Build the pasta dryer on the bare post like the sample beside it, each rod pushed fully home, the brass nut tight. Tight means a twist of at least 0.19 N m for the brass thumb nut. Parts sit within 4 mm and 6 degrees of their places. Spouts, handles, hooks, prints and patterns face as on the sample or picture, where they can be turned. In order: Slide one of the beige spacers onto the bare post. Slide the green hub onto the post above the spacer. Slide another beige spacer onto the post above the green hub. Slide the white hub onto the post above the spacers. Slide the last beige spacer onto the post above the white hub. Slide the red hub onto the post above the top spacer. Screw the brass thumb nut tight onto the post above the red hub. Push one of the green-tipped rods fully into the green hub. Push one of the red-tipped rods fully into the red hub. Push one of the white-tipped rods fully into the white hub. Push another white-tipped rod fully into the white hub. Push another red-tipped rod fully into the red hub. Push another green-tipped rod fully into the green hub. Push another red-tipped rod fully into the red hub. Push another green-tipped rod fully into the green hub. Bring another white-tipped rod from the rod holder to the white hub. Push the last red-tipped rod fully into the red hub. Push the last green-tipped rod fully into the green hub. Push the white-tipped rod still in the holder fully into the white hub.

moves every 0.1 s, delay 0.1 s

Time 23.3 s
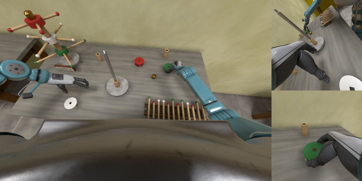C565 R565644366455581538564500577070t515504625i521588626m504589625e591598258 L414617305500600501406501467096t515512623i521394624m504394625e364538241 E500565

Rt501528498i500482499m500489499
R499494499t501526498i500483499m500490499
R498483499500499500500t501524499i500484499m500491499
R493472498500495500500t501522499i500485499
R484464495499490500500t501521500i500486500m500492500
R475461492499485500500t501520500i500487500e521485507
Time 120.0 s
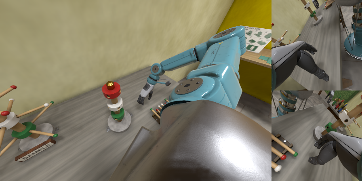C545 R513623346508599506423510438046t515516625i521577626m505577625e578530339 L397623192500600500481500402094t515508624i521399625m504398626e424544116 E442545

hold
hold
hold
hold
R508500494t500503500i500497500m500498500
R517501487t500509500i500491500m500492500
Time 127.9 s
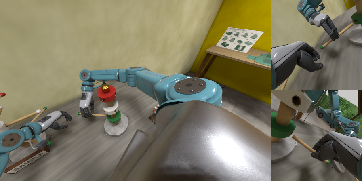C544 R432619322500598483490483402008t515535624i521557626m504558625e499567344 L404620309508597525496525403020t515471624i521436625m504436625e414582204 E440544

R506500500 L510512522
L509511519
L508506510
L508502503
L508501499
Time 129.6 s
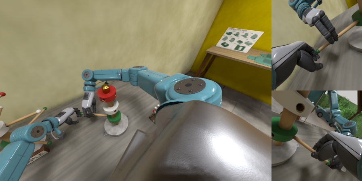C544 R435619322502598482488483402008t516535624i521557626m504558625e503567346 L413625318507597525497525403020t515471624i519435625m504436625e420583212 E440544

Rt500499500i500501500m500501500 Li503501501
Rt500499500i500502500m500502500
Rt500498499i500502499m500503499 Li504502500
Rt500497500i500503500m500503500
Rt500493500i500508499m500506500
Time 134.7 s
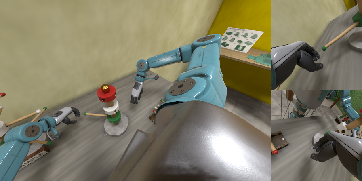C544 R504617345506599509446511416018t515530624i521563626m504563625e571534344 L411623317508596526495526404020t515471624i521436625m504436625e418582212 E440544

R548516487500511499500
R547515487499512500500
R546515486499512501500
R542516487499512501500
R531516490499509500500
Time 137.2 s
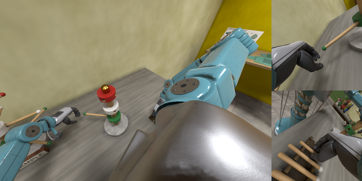C544 R538641335508599507424510436018t515530624i521563626m504563625e583530334 L411623317508596525495526404020t515471624i521436625m504436625e418582212 E440544

hold
hold
Rt500505500i500494500m500495500 L500488498502499500500
L501475496505499500500
Rt500505500i500494500m500495500 L501463493508499499500
Rt500502500i500495500m500495500 L502455492510498499500
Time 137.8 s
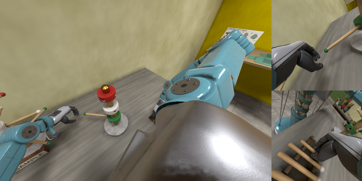C544 R538642335508599507424510436011t515533624i521559626m504560626e583531334 L411618317508595529496529404020t515471624i521436625m504436625e416582209 E440544

Ri500497499m500499499 L504451490512498499500
R500498500t501506498i500495498m500499499 L507451489513499498500
R501489500t501510497i500494497m500498498 L509452489514500498500
R499478501t501511496i500493497 L511452490515501499500
R493473503500498500500t501511496i499492497m500496498 L511453493516502499500
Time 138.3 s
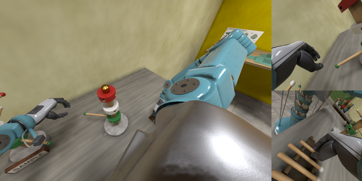C544 R538640335508599507424510436008t515534624i521557626m504558625e583529333 L414592312509586550499550413020t515471624i521436625m504436625e412583198 E440544

R484472506500496499500t501511497 L510458497516502499500
R473471510499493499500 L509469502513502499500
R465469512499491499500m500496499 L507480504509501499500
R460470514500490499500 L504490503
R458471514500489499500
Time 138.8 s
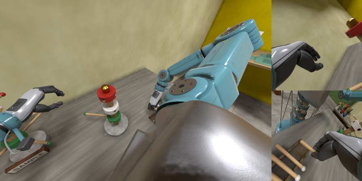C544 R527624339508599507431511429008t515535624i521557625m504558625e582524333 L419572312512571569498570428020t515471624i521436625m504436625e412584196 E440544

R457472514499490500500
R456472512499490500500
R455473511499490501500
R455474510499491502500
R455475509498492502500
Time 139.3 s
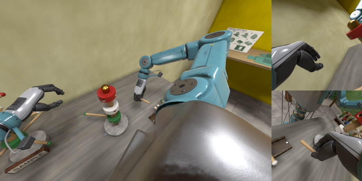C544 R504609345508599507446510416008t515535624i521557625m504558625e572533343 L419571312512571570498570429020t515471624i521436625m504436625e412585196 E440544

R454476508498492502500
R454476507499491502500
R454476505499492502500
R453476502498492503500
R453476499498492503500
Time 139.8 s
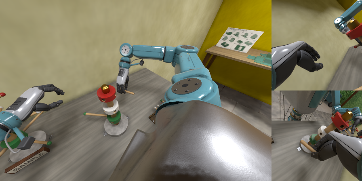C544 R479595349503600505460506409008t515535624i521557625m504558625e552547353 L419571312512571570498570429020t515471624i521436625m504436625e412585196 E440544

R454477495499491502500
R455477489500491501500
R456478482501492501500e450498500
R460479476501492500500e454494497
R464481470502492500500e457494494
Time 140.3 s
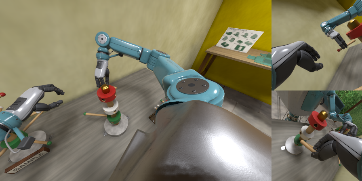C544 R454583344499600503475503403008t515535624i521557625m504558625e524552355 L419571312512571570498570429020t515471624i521436625m504436625e412585196 E440544

R467483465503493500500e460494492
R472484462503493499500e465492491
R479485464502493499500e468493490
R490488472501495499500
R500493481501497500500
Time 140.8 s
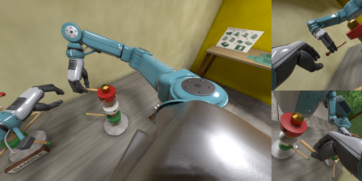C544 R438573326500600508489508401008t515535624i521557625m504558625e503548351 L419571312512571570498570429020t515471624i521436625m504436625e412585196 E440544

R503497491
hold
R500500500
hold
hold
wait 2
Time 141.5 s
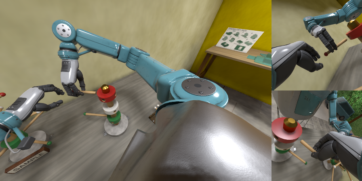C544 R438572321500600509491509401008t515535624i521557625m504558625e501548350 L419571312512571570498570429020t515471624i521436625m504436625e412585196 E440544

R504499500
R508499500500500501500 L501501501
R509499500 L505508508
R508500500 L509516516
L509518519
L509516516
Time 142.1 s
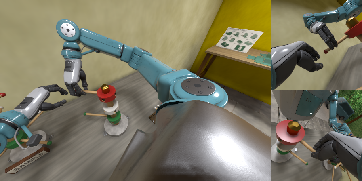C544 R441571321499600509491509401008t515535624i521557625m504558625e504548351 L421575315512571570498570429020t515471624i521436625m504436625e414586199 E440544

L508509509
L508503502
L508500500
L507500500
L507500500
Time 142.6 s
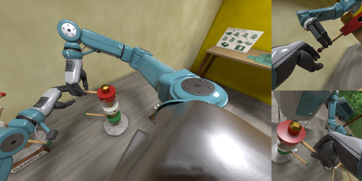C544 R442571321499600509491509401008t515535624i521557625m504558625e504548351 L426579320512571570498570429020t515471624i521436625m504436625e418588202 E440544

R501500500 L508499499
R501500500 L510498499
R502500500 L512498500
hold
L511498500
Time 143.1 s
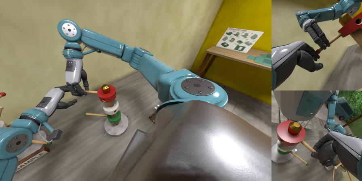C544 R443571321500600509491509401008t515535624i521557625m504558625e505548351 L428579320511571570499570429020t515471624i519436625m504436625e420590203 E440544

Rt500511496i500493498 L510498500i502500501
hold
Li503501500
Li503501500
Rt499508498i499494498m500497499
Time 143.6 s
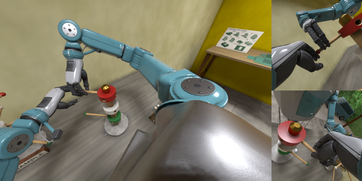C544 R443571321500600509491509401008t515535624i521557626m504558625e506548351 L428579319511571570500570429020t515471624i519435626m504436625e421590203 E440544

Rt500503499i500498499m500499499 Li503501500
Rt500499500i500501500m500501500 Li504501500
Rt500499500i500501500
Rt500498500i500502500m500502500
Rt500498500i500502500m500503500 L510499500
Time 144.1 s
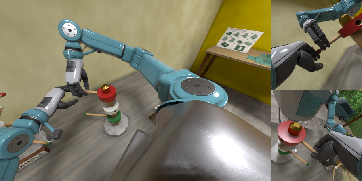C544 R443571321500600509491509401011t516533624i521559626m504559626e506548351 L429579319511571570500570429020t515471624i521436626m504436625e421590203 E440544

Rt500494500i500507500m500506500 Li503501499
Ri500507500m500507500
Rt499496500m500505500 Li502500500
Li502499500
Li502498500
Li501498500
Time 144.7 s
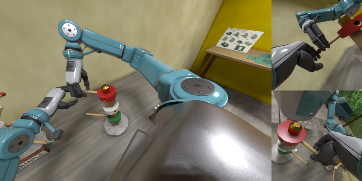C544 R443571321500600509491509401024t515527624i521567626m504567626e506548351 L429579319512571570500570429019t515471624i522437625m504436625e421590203 E440544

Li501498501
R502499500 L508498500i501498501
R503498500 L510498500
R504492499 L514498500501502501500i501499500
R505486498 L518498499
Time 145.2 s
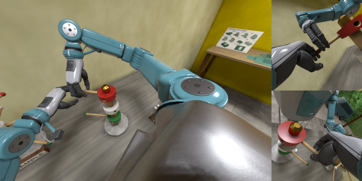C544 R443571321500600509491509401025t515527624i521567626m504567626e506548352 L430579319511571570500570429020t515471624i522435625m504436625e421591203 E440544

R505484498 L520498499
R505486498 L520498499i501500501
R504491499 L519498499
L520498499
L519498499i502502500
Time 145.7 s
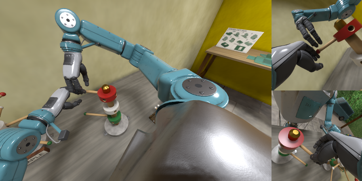C544 R445565320500600509491509401025t515527624i521567626m504567626e506546352 L434579319511571570500570429021t515471624i519434626m504436625e424593203 E440544

Li503503499
Li504504499
hold
Li505504499
hold
Li505504499
hold
Li504504500
R506498499 Li504504500
hold
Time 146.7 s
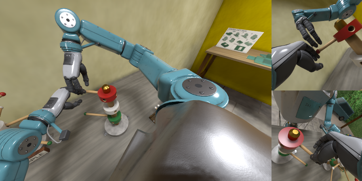C544 R445565320500600509491509401025t515527624i521567626m504567626e506546352 L434579319511571570502570429020t515471624i520435625m504436625e425594203 E440544

Li505505499
R504499500
Li505505499
Rt500501500i500498500m500499500
R510495505500501501500t500502500 L509499500
R518489513499503502500t501510498i499492498m500496499 L493501500
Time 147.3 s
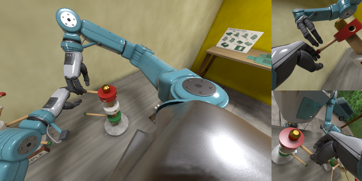C544 R446564321500600509491508401024t515528624i521566626m504567626e507546352 L434579319511570570502570429020t515471624i521436625m504436625e425594203 E440544

R526483522497505503500t500502500i500498500m500497500 L484499499
R531481529496507503500t501508498i500493498m500497499 L482496496
R534485530496508503500t501515495i500490497m500494498e542495507 L487496496i498498500
R537492527497508502500t500497501i500502500m500500501e546495505 L494498498i497497501
R541503523498509500500m500502501 Li497497501
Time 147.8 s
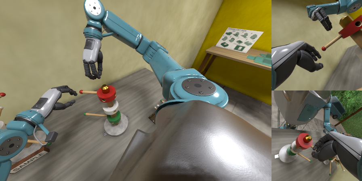C544 R462556335495600503478502402002t516541621i521556623m504561624e527543356 L427578318512570570498571429019t515471624i523438625m504436625e418589201 E440544

R544514519499511498500m500503501
R544523515500511497500i500503501 Li499499500
R544529511500511496500
R543533508501511495500
R541536506501510495500
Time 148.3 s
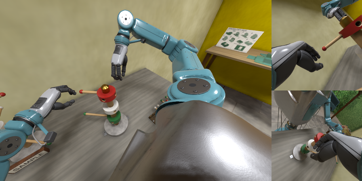C544 R483567342500600503460502408018t515530624i521564625m504563625e552542353 L426577318512570570498571429020t515471624i521436626m504436625e417588201 E440544

R541536504501510496500
R541536502501510497500
R541537501501509497500e535480473
R540538499501509498500e530484473
R540537498501509499500
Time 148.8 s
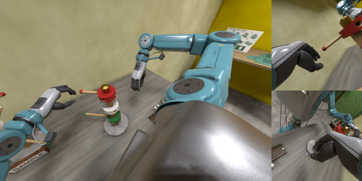C544 R506587344507600504445507417018t515530624i521564625m504563625e576531340 L426577318512570570498571429020t515471624i521436626m504436625e417588201 E440544

R540537497501508499500
R540538496501508499500
R540538495502508500500
R539538494502507500500
R538539494501507500500
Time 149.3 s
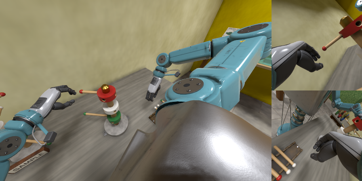C544 R528608342508600505432509427018t515530624i521564625m504563625e588524326 L426577318512570570498571429020t515471624i521436626m504436625e417588201 E440544

R537540495501507500500
R535539495502507500500
R527534495502505500500
R517528497501503500500
R508518499
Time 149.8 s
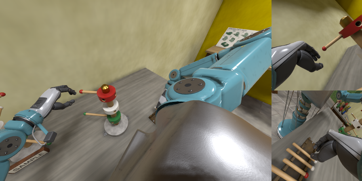C544 R545628340508599507424511436018t515530624i521564625m504563625e592525321 L426577318512570570498571429020t515471624i521436626m504436625e417588201 E440544

hold
hold
hold
R500500500
hold
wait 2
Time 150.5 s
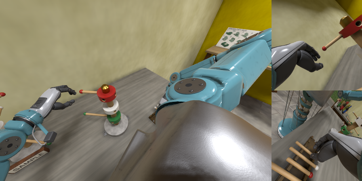C544 R546631339508599507424511436018t515530624i521564625m504563625e592527322 L426577318512570570498571429020t515471624i521436626m504436625e417588201 E440544

hold
hold
R498501500
R496501500
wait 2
R500502500
R499512500
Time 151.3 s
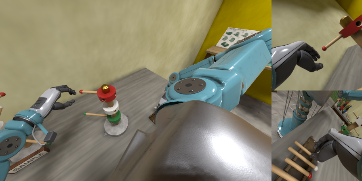C544 R545631339508599507424511436018t515530624i521564625m504563625e592528323 L427577318512570570498571429020t515471624i521436626m504436625e417588201 E440544

R498522500
R498524500
R499521500
R500512500
hold
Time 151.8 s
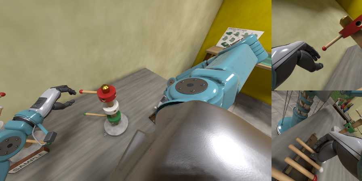C544 R544641339508599507424511436018t515530624i521564625m504563625e589533328 L426577318512570570498571429020t515471624i521436626m504436625e417588201 E440544

hold
hold
Rt500506500i500495500m500495500 L502490499500496499500
L504478498500492497500
Rt500506500i500494500m500495500 L506466498500488496500e512504515
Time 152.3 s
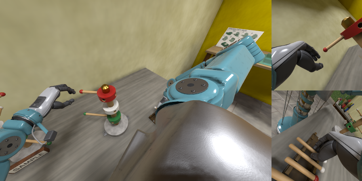C544 R544642339508599507424511436011t516534625i521560626m504560625e588534329 L427573317510570571503571429020t515471624i521436626m504436625e420590203 E440544

Ri500494500m500495500 L505459497500485495500e506495518
Rt500503499i500498499m500499499 L505455496501483494500e497485518
R500498500t500507498i499496498m500499499 L506456495501482494500e491476518
R500488500t501512496i499495497m500498498 L506460495502483495500e490474518
R500475500 L504466495504484497500e492476515
